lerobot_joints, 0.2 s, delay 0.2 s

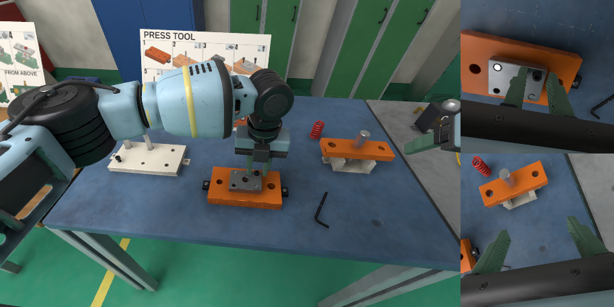R joints 100 66 -50 129 -111 99 61, 489 -326 201, 54 -7 -84, -13 -99 0, 80. L joints 117 7 -91 78 89 -89 -109, 529 -19 62, 0 0 -100, 0 -100 0, 28. Torso joints 400. Base. Head 7 46. Camera 197 10 456, 69 8 -72, 12 -99 0
{"right_j1.pos": 99.9, "right_j2.pos": 66.0, "right_j3.pos": -50.3, "right_j4.pos": 128.8, "right_j5.pos": -111.4, "right_j6.pos": 98.7, "right_j7.pos": 61.3, "right_grip.pos": 73, "left_j1.pos": 116.6, "left_j2.pos": 6.8, "left_j3.pos": -91.0, "left_j4.pos": 77.7, "left_j5.pos": 89.3, "left_j6.pos": -88.8, "left_j7.pos": -108.9, "left_grip.pos": 25, "t1.pos": 399.7, "forward.pos": 0.0, "left.pos": 0.0, "turn_left.pos": 0.0, "pan.pos": 6.9, "tilt.pos": 45.7}

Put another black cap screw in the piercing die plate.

{"right_j1.pos": 99.4, "right_j2.pos": 66.1, "right_j3.pos": -50.6, "right_j4.pos": 128.8, "right_j5.pos": -111.7, "right_j6.pos": 98.3, "right_j7.pos": 61.3, "right_grip.pos": 73, "left_j1.pos": 118.9, "left_j2.pos": 15.7, "left_j3.pos": -90.4, "left_j4.pos": 84.7, "left_j5.pos": 91.5, "left_j6.pos": -90.1, "left_j7.pos": -110.8, "left_grip.pos": 25, "t1.pos": 401.9, "forward.pos": -0.2, "left.pos": 0.1, "turn_left.pos": 0.0, "pan.pos": 6.7, "tilt.pos": 45.7}
